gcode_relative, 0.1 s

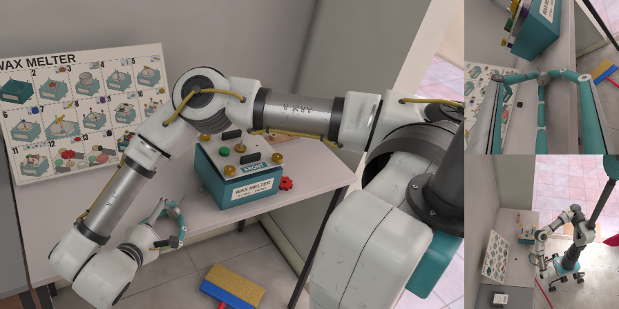R 470 -60 21, 37 -87 -33, -13 31 -94, 26, tips 0 -17 199, 20 10 199, -17 9 199. Base. Camera 0 390 753, 45 -63 -64, -74 -66 13

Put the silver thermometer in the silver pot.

G91 G1 X-0.1 Y-1.8 Z9.1 A0.1 B3.0 C0.5 S11.4
